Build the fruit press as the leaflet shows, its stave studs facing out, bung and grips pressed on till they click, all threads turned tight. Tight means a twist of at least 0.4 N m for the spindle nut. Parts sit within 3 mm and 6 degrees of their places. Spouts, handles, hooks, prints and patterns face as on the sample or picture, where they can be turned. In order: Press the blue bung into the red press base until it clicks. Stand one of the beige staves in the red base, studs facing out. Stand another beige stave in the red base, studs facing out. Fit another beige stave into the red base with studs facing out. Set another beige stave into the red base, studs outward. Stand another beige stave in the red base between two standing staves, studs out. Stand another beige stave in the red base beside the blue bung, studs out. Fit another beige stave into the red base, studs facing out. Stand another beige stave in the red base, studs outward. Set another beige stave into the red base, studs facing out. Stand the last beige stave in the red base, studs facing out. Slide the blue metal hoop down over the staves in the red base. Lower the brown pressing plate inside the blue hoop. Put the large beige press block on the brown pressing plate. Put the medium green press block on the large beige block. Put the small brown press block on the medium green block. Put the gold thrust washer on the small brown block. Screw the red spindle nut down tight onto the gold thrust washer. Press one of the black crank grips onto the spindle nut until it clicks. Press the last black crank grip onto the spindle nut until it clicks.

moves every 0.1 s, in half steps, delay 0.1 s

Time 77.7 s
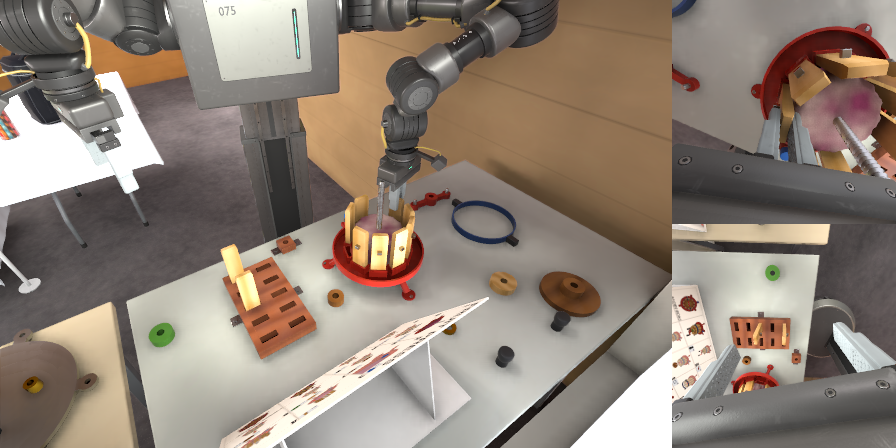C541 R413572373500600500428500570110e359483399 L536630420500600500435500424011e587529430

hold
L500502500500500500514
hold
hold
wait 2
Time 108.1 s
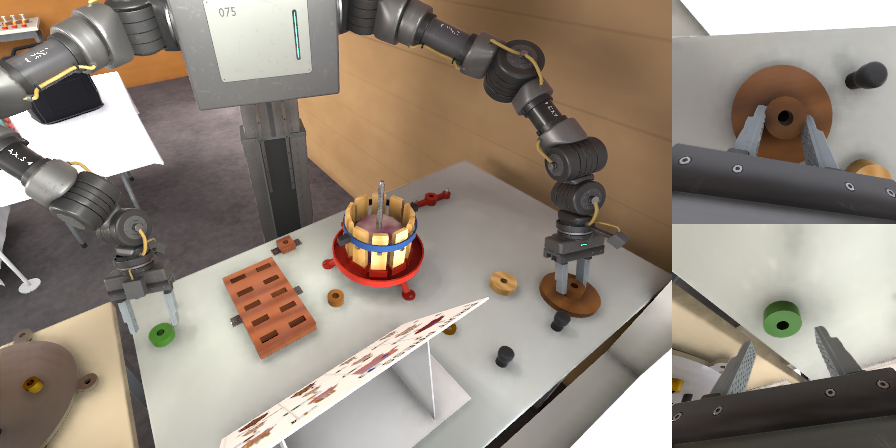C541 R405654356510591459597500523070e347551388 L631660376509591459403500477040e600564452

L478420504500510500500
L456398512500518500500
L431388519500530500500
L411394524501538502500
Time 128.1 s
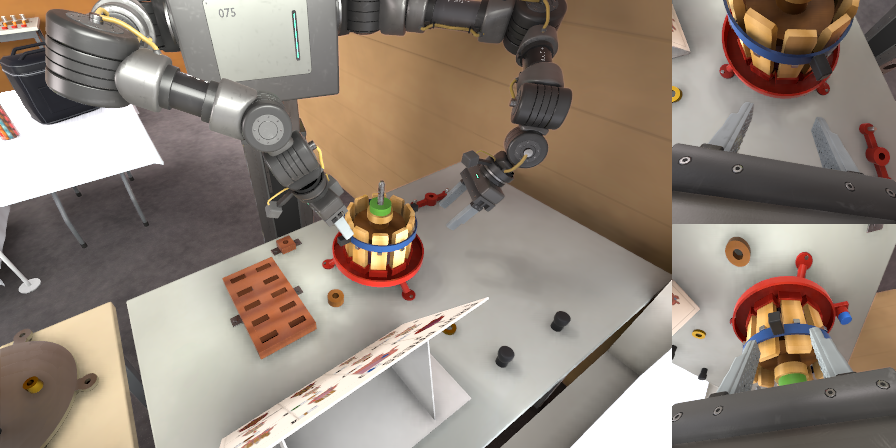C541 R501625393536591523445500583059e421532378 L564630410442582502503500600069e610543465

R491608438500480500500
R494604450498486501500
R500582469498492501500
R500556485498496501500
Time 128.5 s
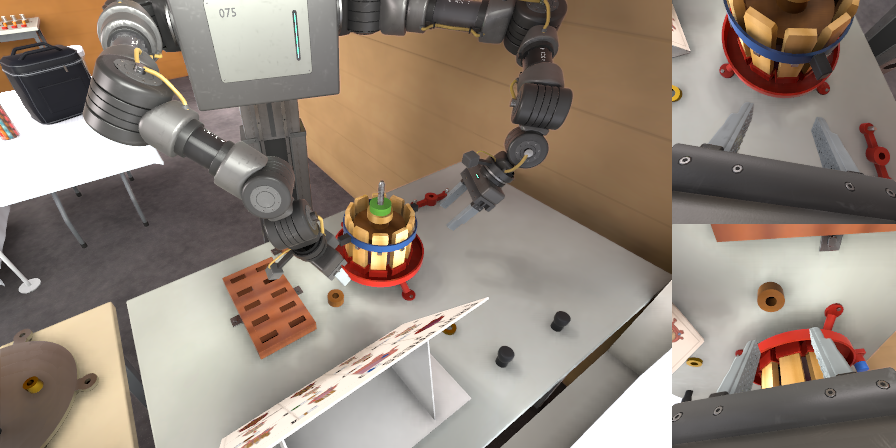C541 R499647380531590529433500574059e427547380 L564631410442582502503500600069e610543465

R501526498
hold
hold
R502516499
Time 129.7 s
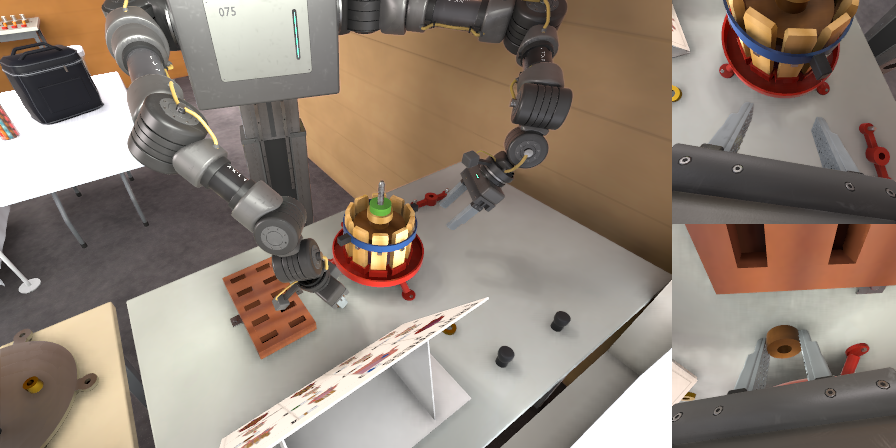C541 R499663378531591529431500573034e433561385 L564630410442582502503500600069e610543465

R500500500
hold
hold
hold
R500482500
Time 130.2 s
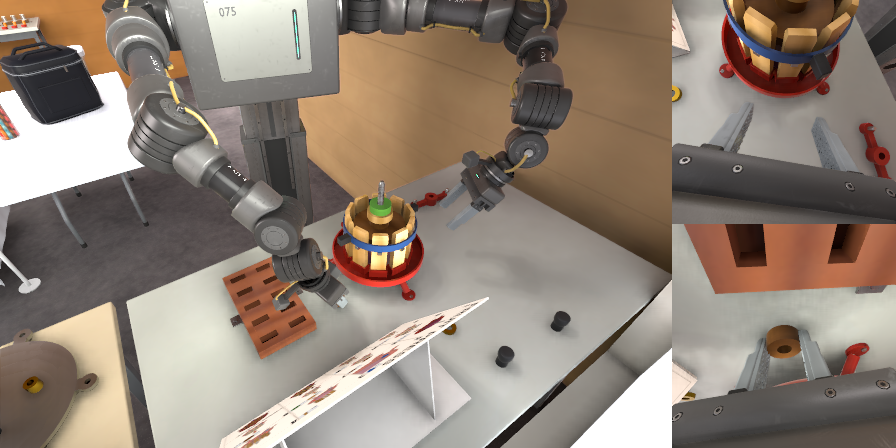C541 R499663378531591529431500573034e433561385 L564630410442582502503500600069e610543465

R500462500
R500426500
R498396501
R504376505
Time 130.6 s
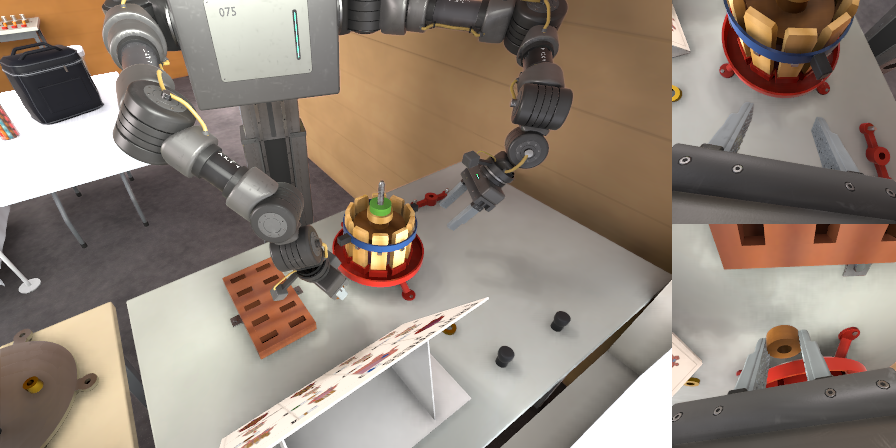C541 R499653378531591529432500573034e431555383 L564631410442582502503500600069e610543465

R510372514500502500500
R521372523500506500500
R530374533502508499500
R541382545502512499500
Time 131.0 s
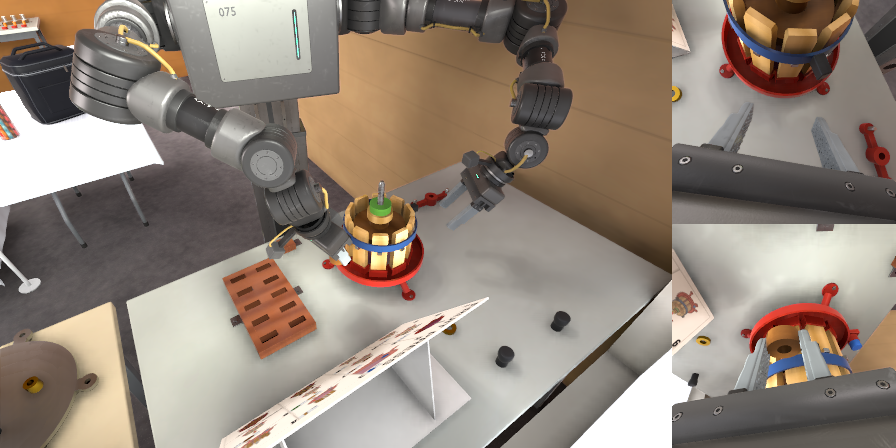C541 R502627381532591527434501575034e426537379 L564630410442582502503500600069e610543465

R550388553500514500500
R559400563500516500500
R565410569502518499500
R571426576502518499500
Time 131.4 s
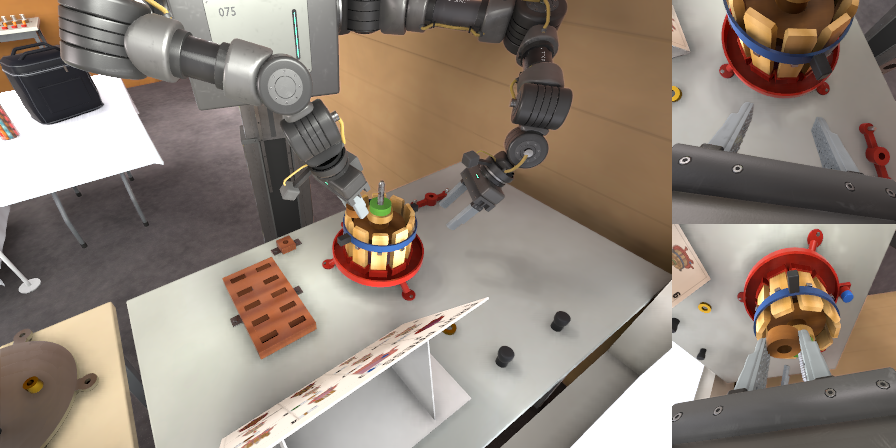C541 R512606392534591524442500581034e428523381 L564630410442582502503500600069e610543464

R568446575500518500500
R553476558500514500500
R532500535500510500500
R514508515
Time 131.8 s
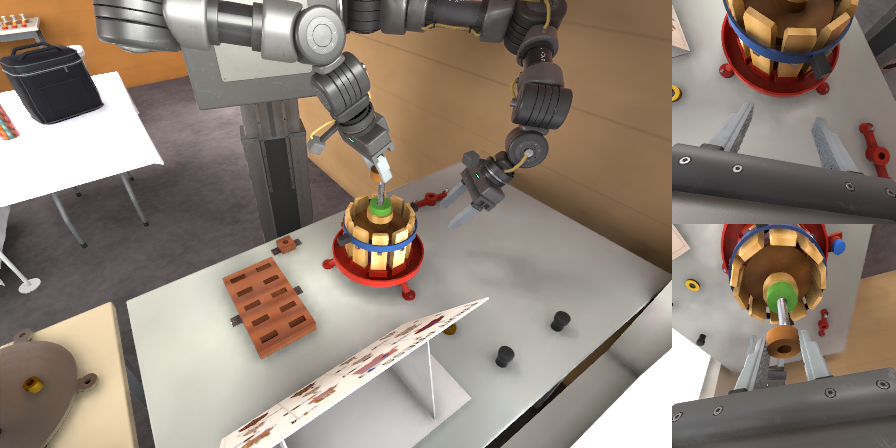C541 R525597406537591520451500587034e438517386 L564630410442582502503500600069e610543464

hold
hold
hold
hold
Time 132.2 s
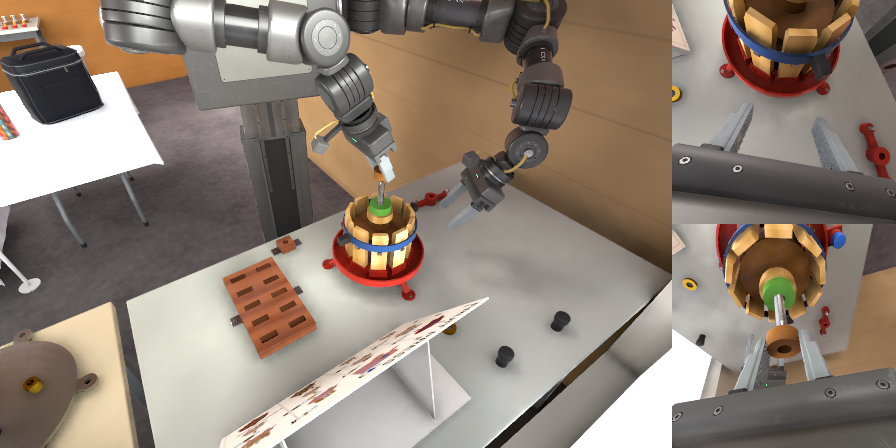C541 R526597407537591520453500588034e439518387 L564630410442582502503500600069e610543465

R500510500
R498522501
R498528501
R500532500
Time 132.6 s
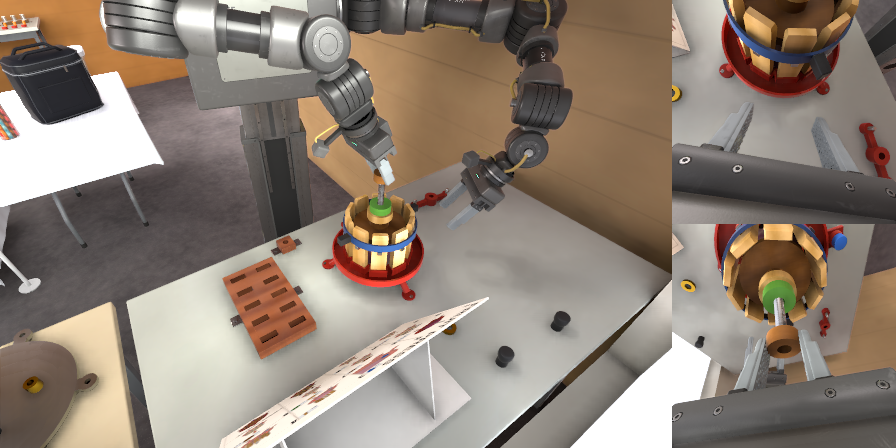C541 R526599407537591520452500588034e440520387 L564630410442582502503500600069e610543465

R500548500
R500564500
R499560498
R498544501
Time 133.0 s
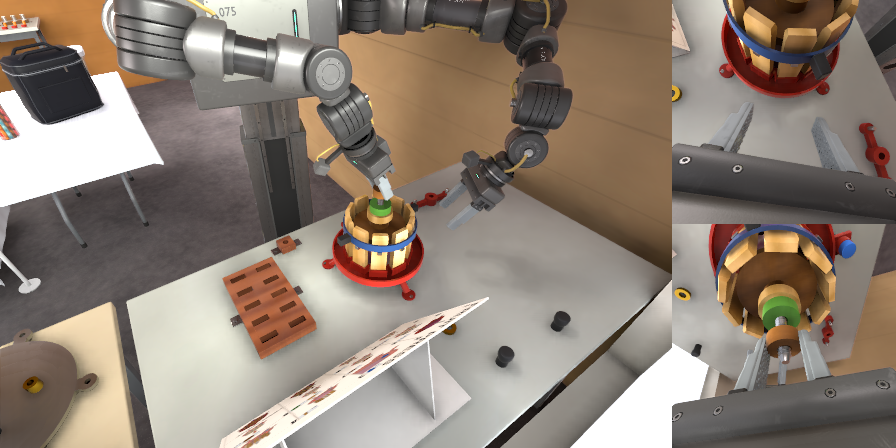C541 R526611407537591520452500588034e441526386 L564630410442582502503500600069e610543465

R498524501
R500510500500500500516
hold
hold
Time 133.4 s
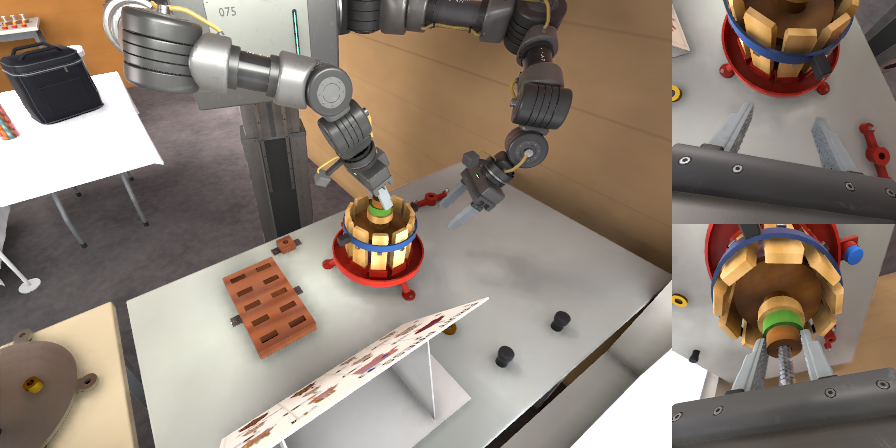C541 R526615407537591520452500588045e441531386 L564630410442582502503500600069e610543465

hold
hold
hold
R498482501 L498506486499494498500
R496462501 L495514466501486496500
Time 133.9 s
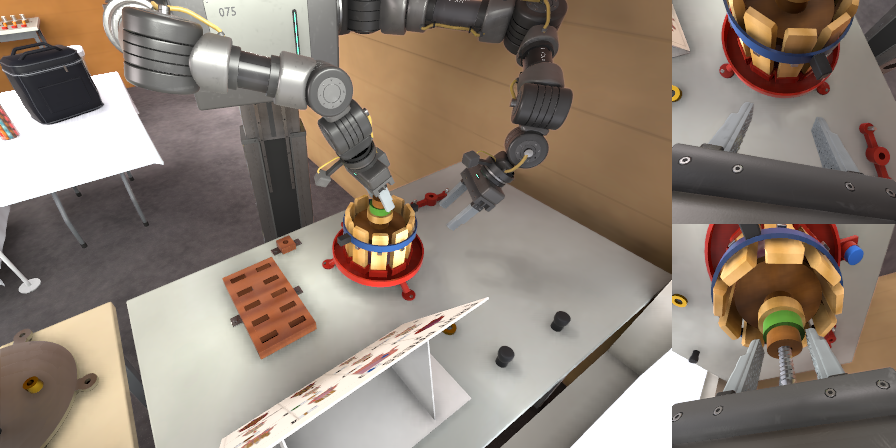C541 R526615407537591520452500588050e442531386 L564631409442582501503500600069e610543465

R486446495 L491528436501474489500
R470442490 L488540410502462485500
R432456477 L486548390503454482500
R397474466 L486552381503450481500
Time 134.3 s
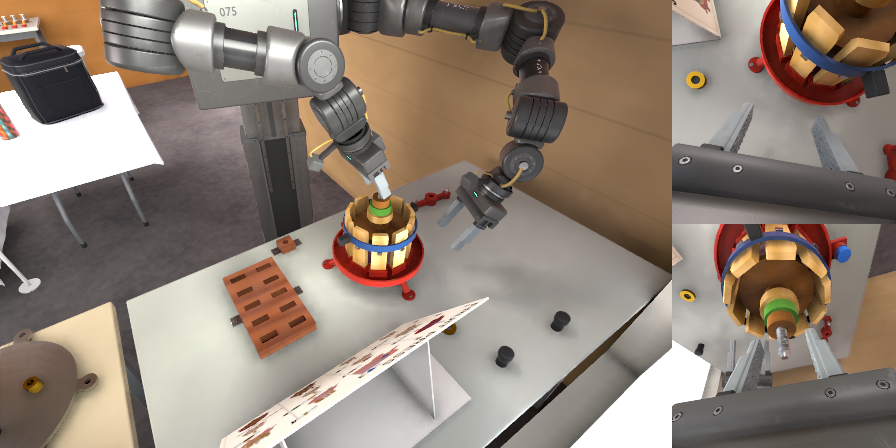C541 R522605405537591520453500588050e438524385 L562637395449586492482499598069e607546458

R377492459 L485552378505448480500
R370504457 L486554380507448479484
R369514459e375498474 L485550386507450481500
R369518459 L488546397508454483500
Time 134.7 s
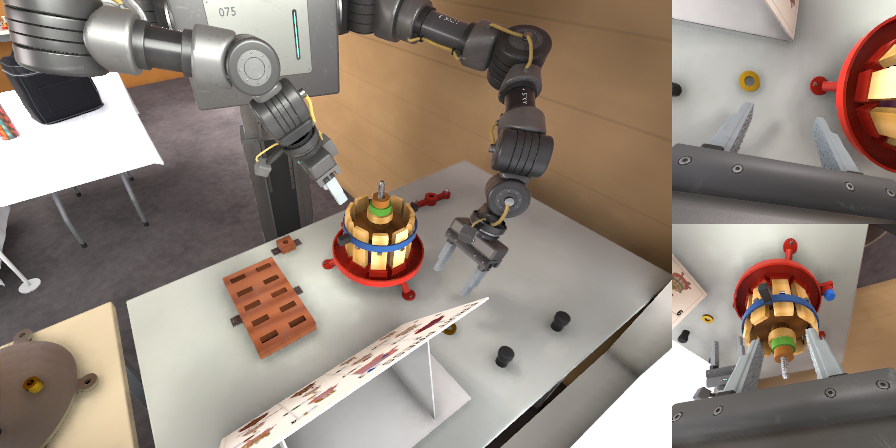C541 R497603397537591520453500588050e415521377 L559648371466592481449499586069e595554441

R370520459 L491534424505464488500
R370524459 L495522452504478493500
R376526464 L498508478501490496500
R387524467 L500502492499496498500
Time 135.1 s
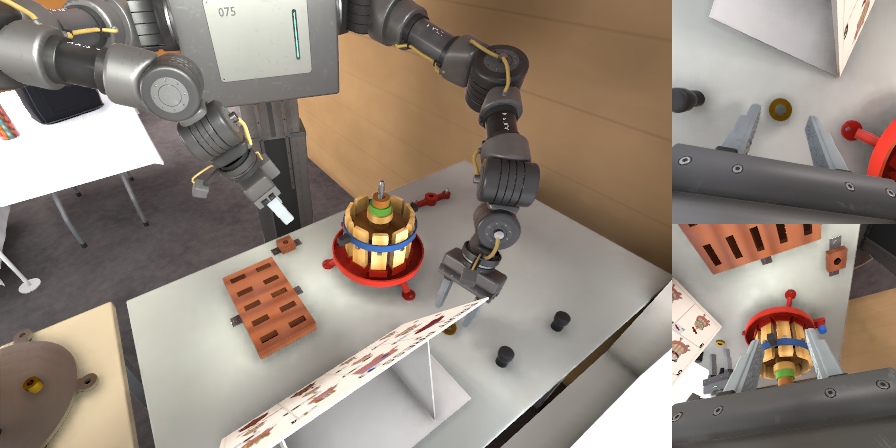C541 R471608388538590520453500588050e389522375 L558654357477595479432499574053e580559428

R412518474e421504513
R443512482e447500510
R473506491e479498506
hold
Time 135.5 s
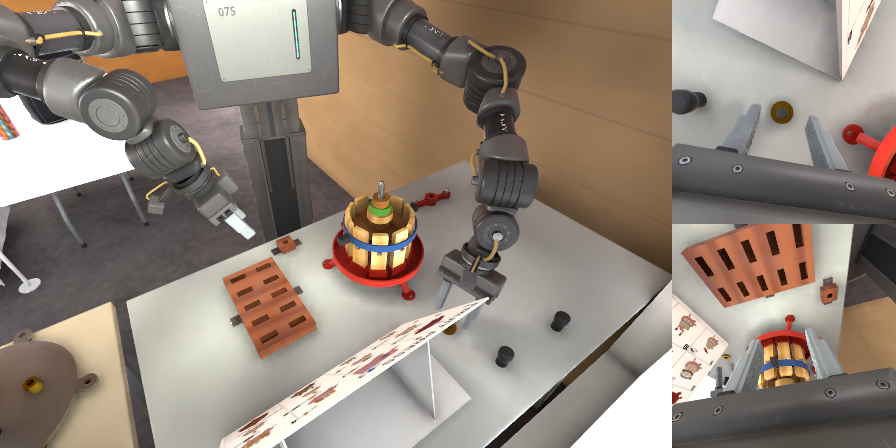C541 R455611384537590520452500588050e372524377 L558654357477595479432500573053e579560427

hold
hold
R500500500
L500510500
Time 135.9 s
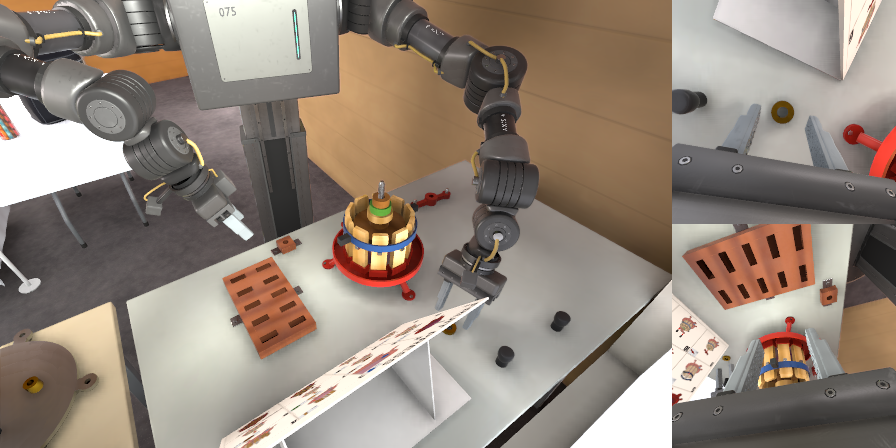C541 R454611383537591520452500588050e371524378 L558654357477595478432500573053e579560427

L500528500
L500540500
L500542500
L500532500500500500460
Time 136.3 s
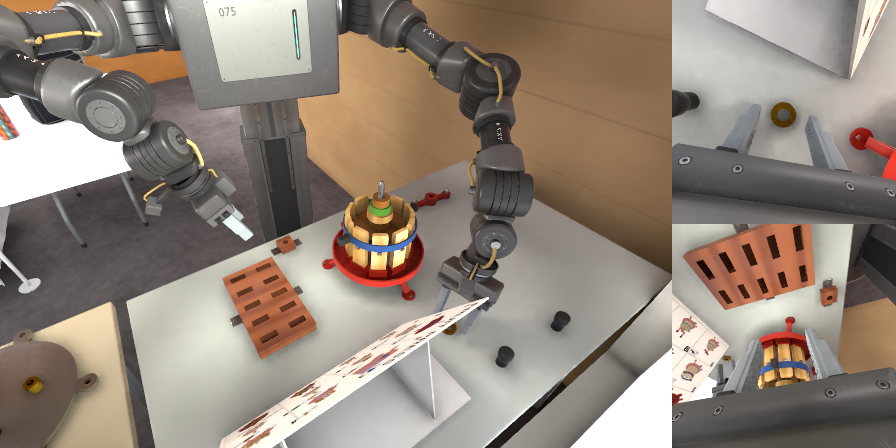C541 R454611383537591520452500588050e371524378 L558660357477595479432500573053e577562426

L498518501500500500460
L500506500500500500460
L500502500500500500460
L500500500500500500465
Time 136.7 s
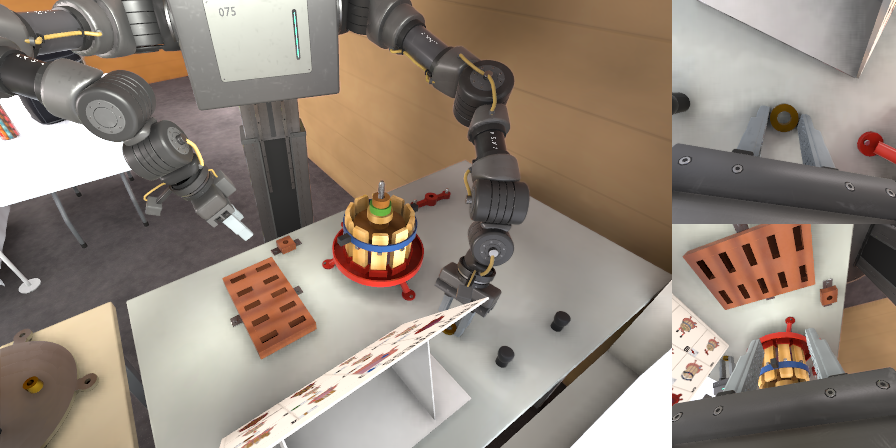C541 R454611383537591520452500588050e371524378 L558663357477595479432500573030e575565425

hold
hold
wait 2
L500484500
L499462502
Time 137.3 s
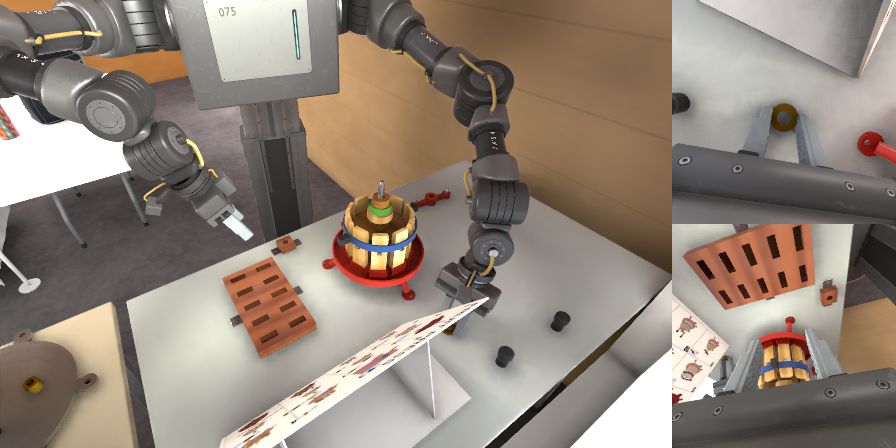C541 R454611383537591520452500588050e372524378 L558663357477595479432500573028e575566425

L494428508500504500500
L487404520500508500500
L478386533500514500500
L469384546500520500500
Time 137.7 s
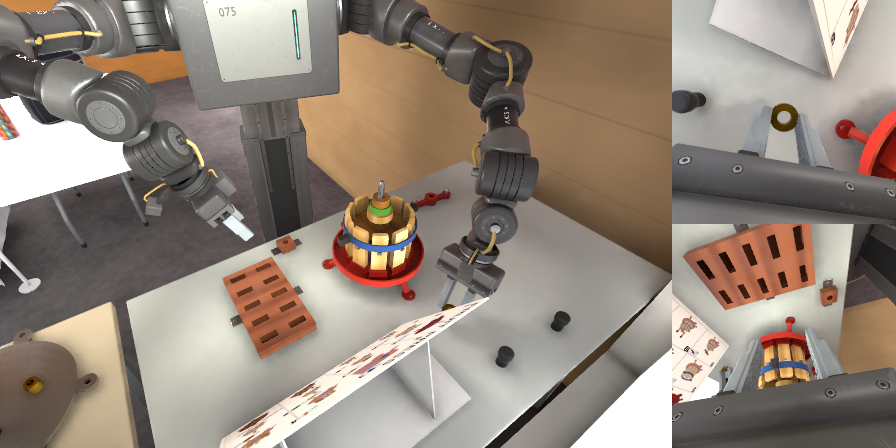C541 R454611383537591520452500588050e371524378 L556648359477595479434501575028e581557428

L461386556502526501500
L456392566502530501500
L451400571502534501500
L448402576500536500500
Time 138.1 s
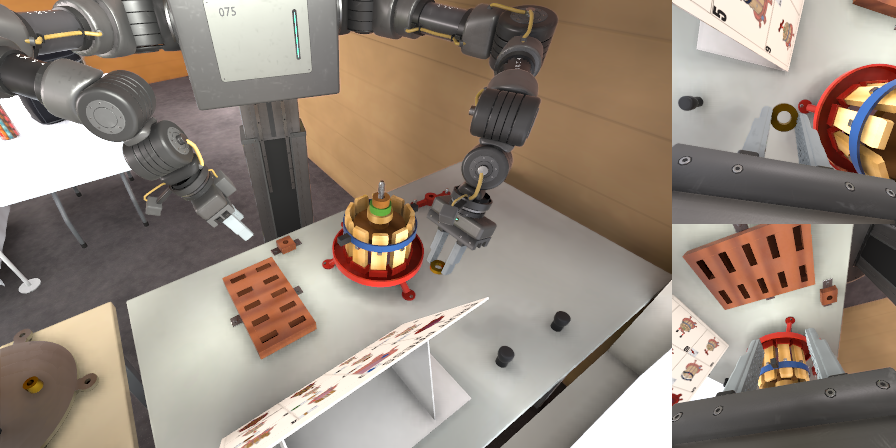C541 R454611383537591520452500588050e371524378 L548626371473595483449501586028e591544434

L445406579501538502500
L444410584502538501500e516442520
L441418589502540501500
L439424589502540499500
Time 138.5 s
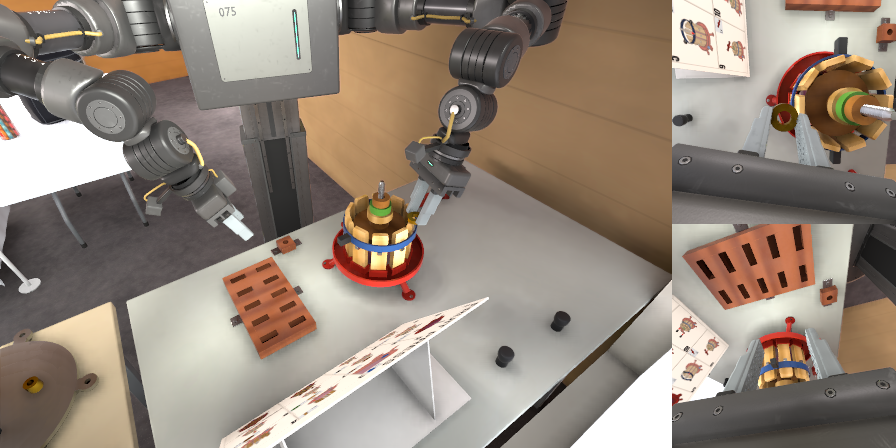C541 R454611383537591520452500588050e371524378 L539610385470595489469501595028e596533440

L441440587502540499500
L448456581502538501500
L462482558502528501500
L477502535502516501500
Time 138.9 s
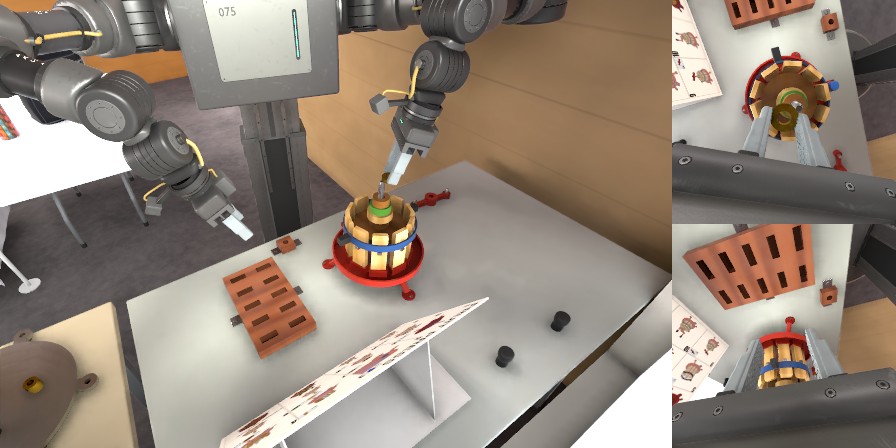C541 R454611383537591520452500588050e372524378 L527596403469595499498501600028e596525442

L490510515
hold
hold
hold
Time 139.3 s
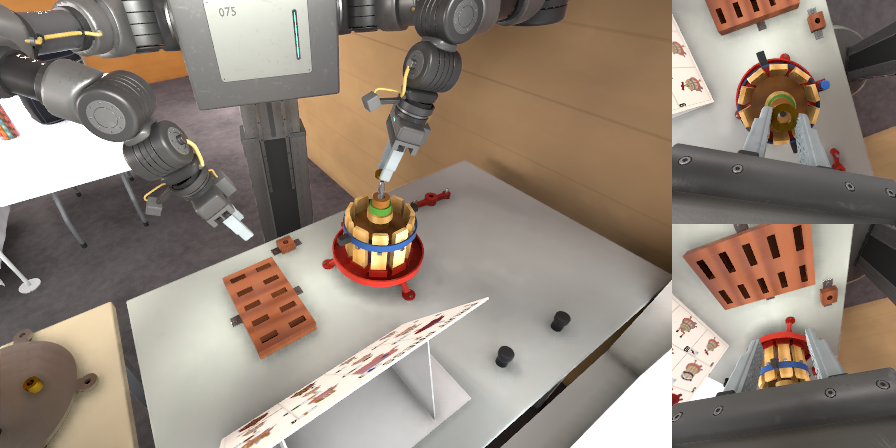C541 R454611383537591520452500588050e372524378 L525598406468595501503500600028e596525441

L498512501
L498526501
L500538500
L500544500
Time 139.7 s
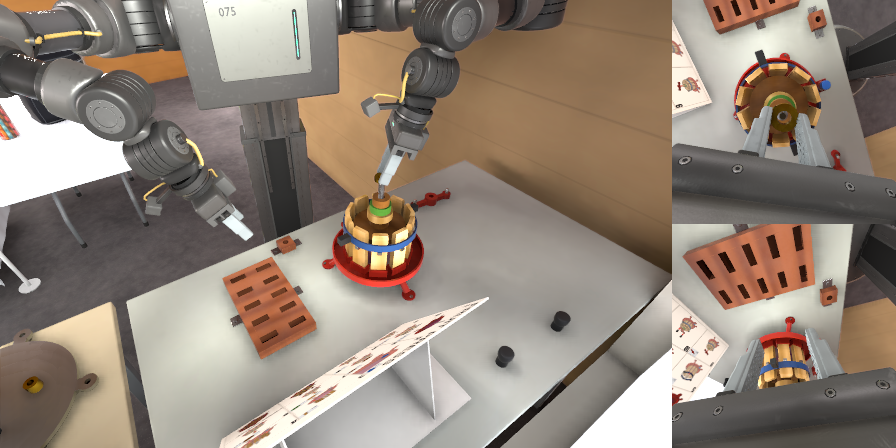C541 R454611383537591520452500588050e372524378 L525601406468595501503500600028e596527441

L500548500e496524495
L500546500
L500530500
L501514502500500500515
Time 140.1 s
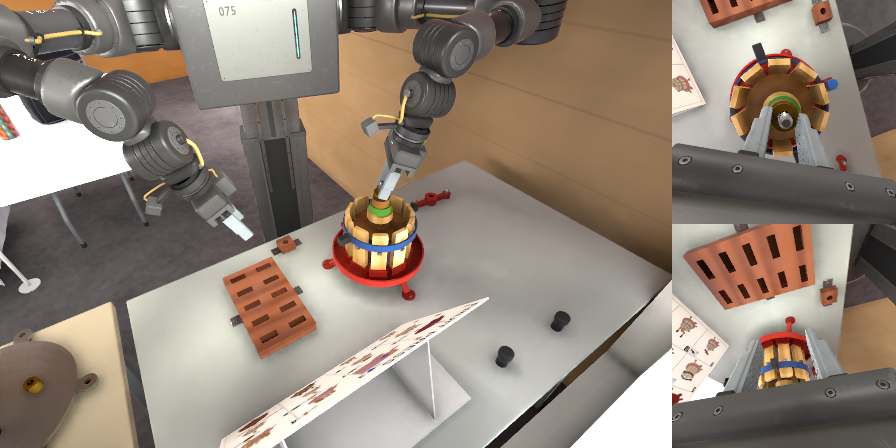C541 R454611383537591520452500588050e372524377 L525610406468595501503500600028e596532440

hold
L500502500
hold
L500500500
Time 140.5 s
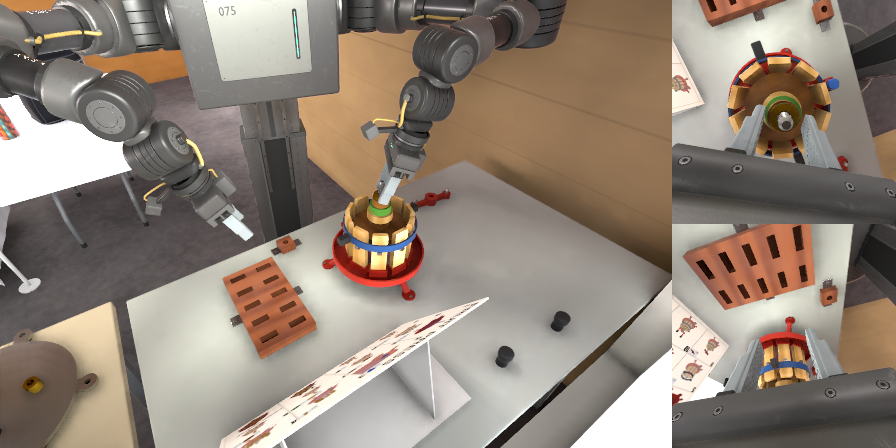C541 R454611383537591520452500588050e372524377 L525611406468595501503500600043e596533440

hold
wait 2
L500482500500500500516
L500464500
L507444504
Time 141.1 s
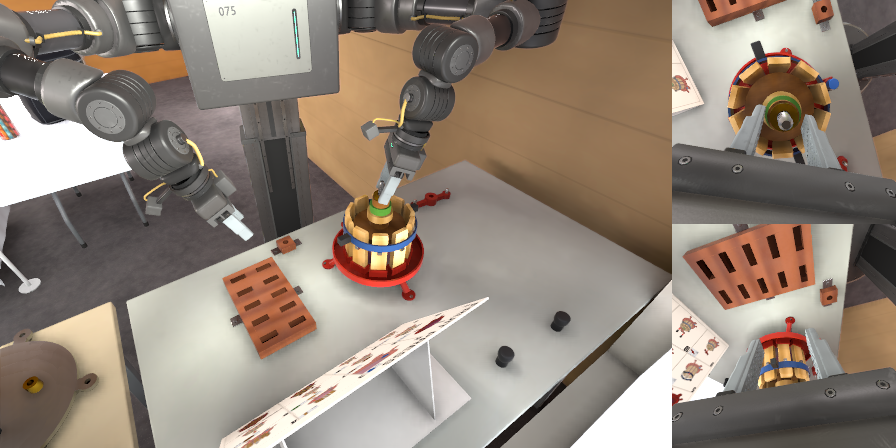C541 R454611383537591520452500588050e372524377 L525610406468595501503500600043e596533440

L520440511499498498500
L549464526499492498500
L574500544499486496500
L591534560501482496500
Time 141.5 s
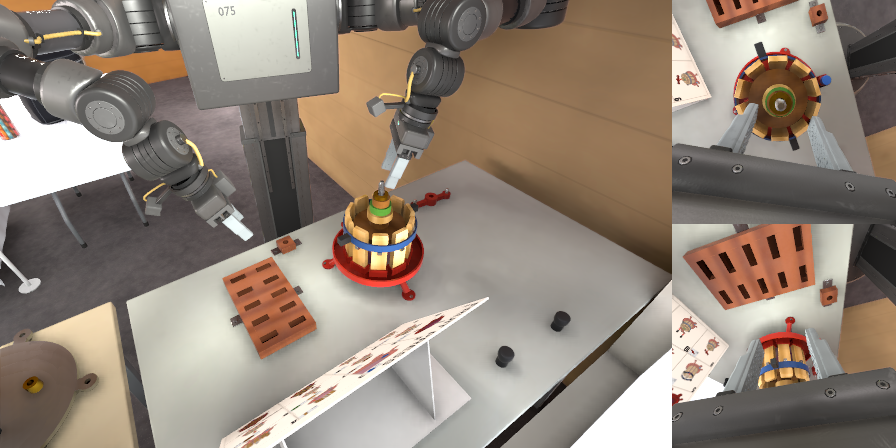C541 R454611383537591520452500588050e372524377 L529600408469595500500500600059e599527445

L595556567501480496500
L589570573501480496500
L579576576501482496500e541534605
L572580580501482496500
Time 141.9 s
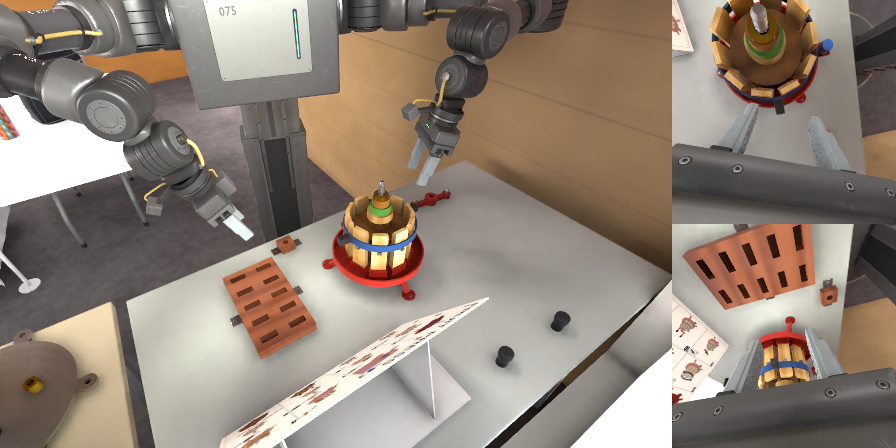C541 R455611383537591520452500588050e372524377 L548610422472596496487500599059e610533465

L566584583501480496500
L559584587501482496500
L552586591501482496500
L544584592501482496500
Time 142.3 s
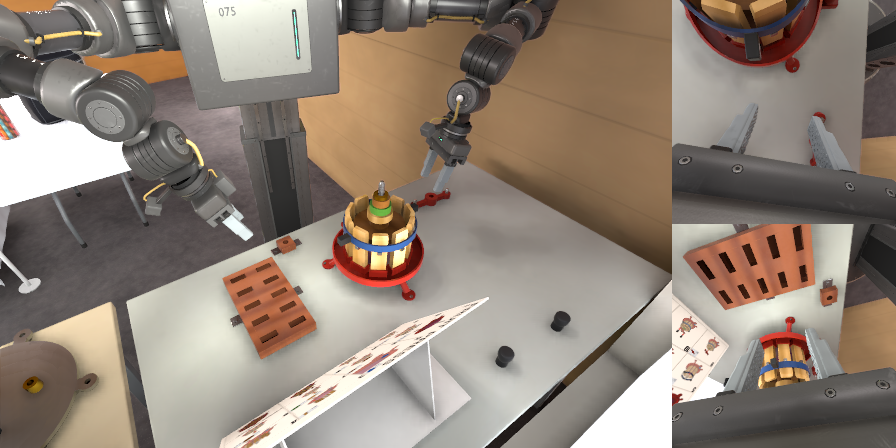C541 R454611383537591520452500588050e371524378 L561627438475597493474500597059e616541487

L538584593503482495500
L532582593503484495500
L526578588501486496500
L519558569499488496500
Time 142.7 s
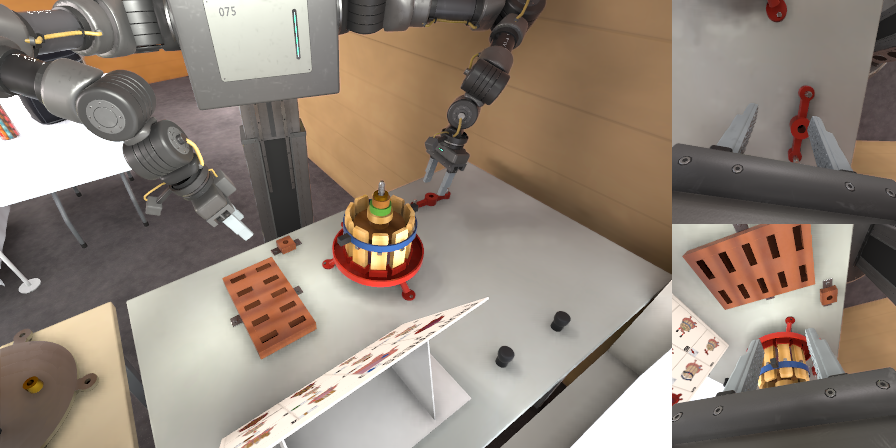C541 R454611383537591520452500588050e371524378 L569644457479597492463500593059e616544504

L511538547499492498500
L504516522
hold
L499500498
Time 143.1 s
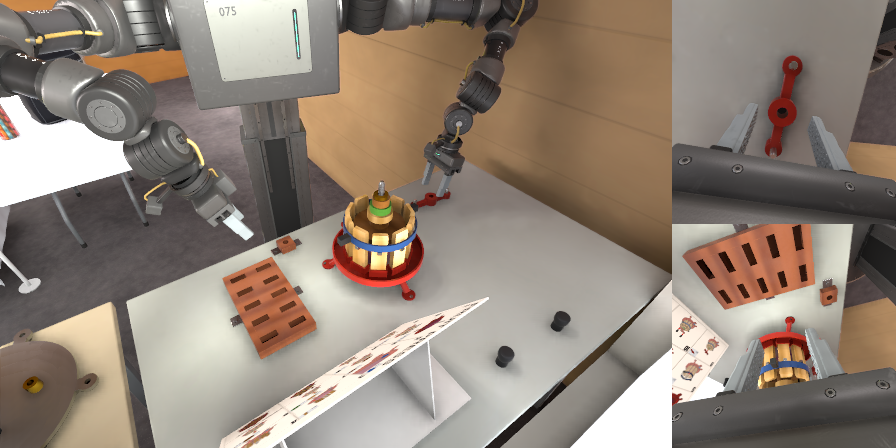C541 R455611383537591520452500588050e372524378 L572653467481598491457500590059e615545511

hold
hold
L500510500
L498522499
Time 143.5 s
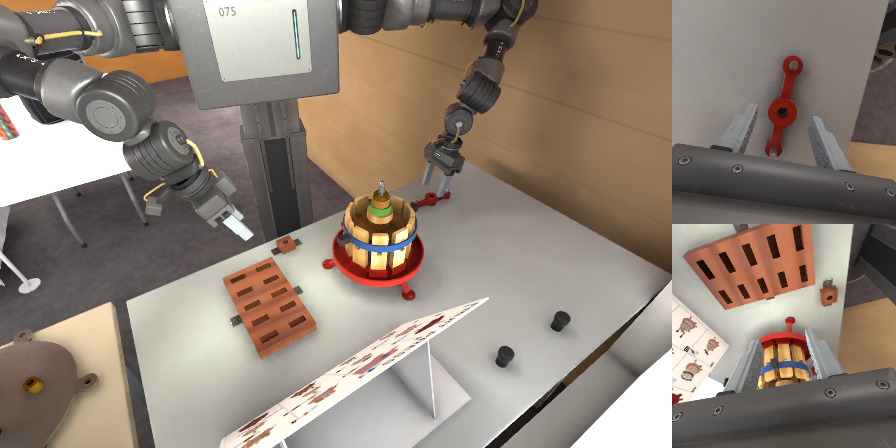C541 R454611383537591520452500588050e372524378 L572653467481598491457500590059e615545511

L498536499
L499544498
L500538500
L500526500500500500460
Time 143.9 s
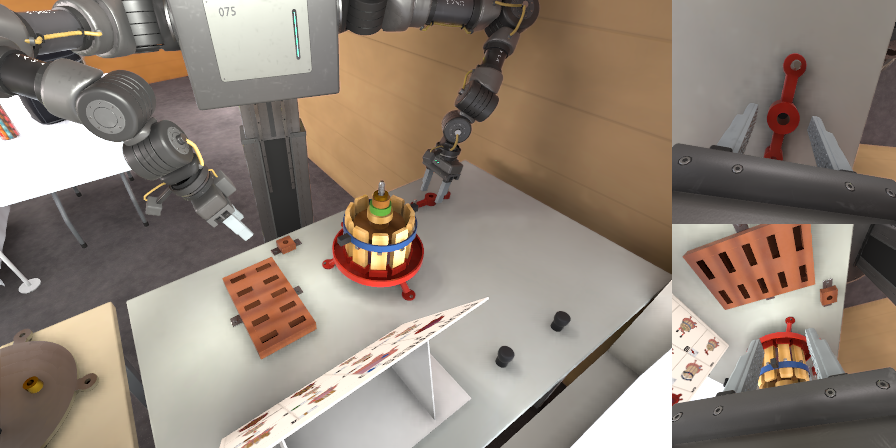C541 R454611383537591520452500588050e372524378 L572658467481598491457500590059e615548507

L498514501500500500460
L500506500500500500460
hold
L500500500500500500460
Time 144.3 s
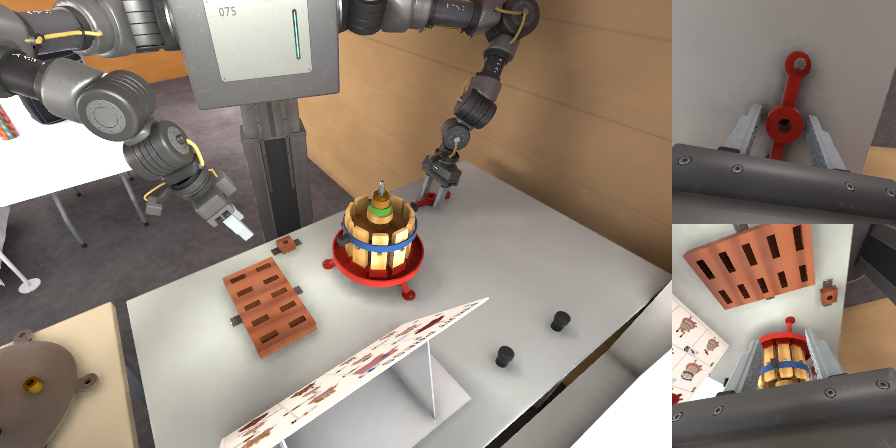C541 R454611383537591520452500588050e372524378 L571663467481598491457500590044e615550504

L500500500500500500490
L500500500500500500490
L500500500500500500490
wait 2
L500482500
L501460496
L504424476500498500500
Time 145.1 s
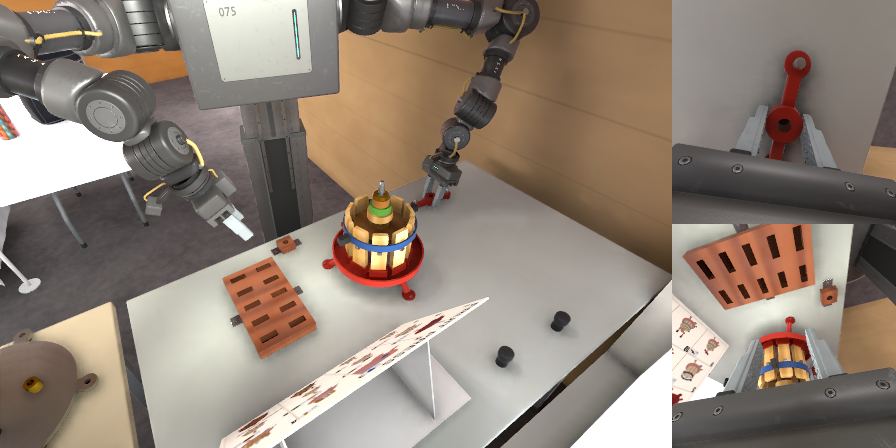C541 R455611383537591520452500588050e372524378 L572663467481598491457500590037e615550505

L506396453500496500500
L507388428500494500500
L506392409500492500500
L501400396500490500500e506482438
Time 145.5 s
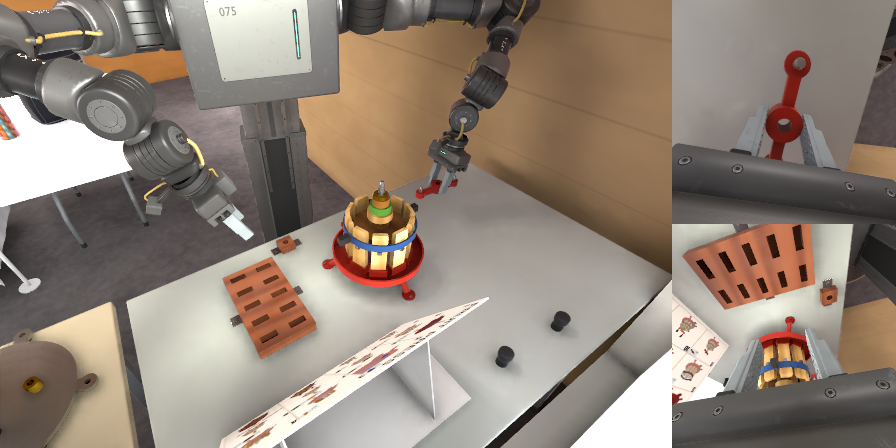C541 R454611383537591520452500588050e372524378 L573645459481598491455500589037e616544508

L495406391500490500500e503480420
L484410388498490501500e499476407
Re498500501 L472412391498488501500e493472398
L454414394498488499500
